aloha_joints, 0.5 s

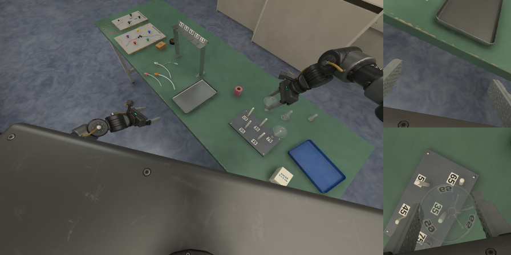R joints 79 32 -98 58 -63 21 -154, 623 -270 212, -2 41 -91, 100 5 0, 63. L joints -7 49 -24 101 -14 -13 -133, 471 343 103, 71 -37 -59, -42 -91 7, 110. Torso joints 945. Base. Camera 110 14 799, 43 10 -90, 23 -97 0
[-0.129, 0.857, -0.427, 1.767, -0.250, -0.235, -2.325, 1.00, 1.385, 0.555, -1.709, 1.007, -1.107, 0.374, -2.696, 0.57, 0.945, 0.000, 0.000, 0.000]

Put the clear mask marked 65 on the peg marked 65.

[-0.130, 0.857, -0.426, 1.769, -0.249, -0.236, -2.325, 1.00, 1.357, 0.396, -1.836, 0.724, -0.971, 0.652, -2.730, 0.48, 0.945, 0.000, 0.000, 0.000]
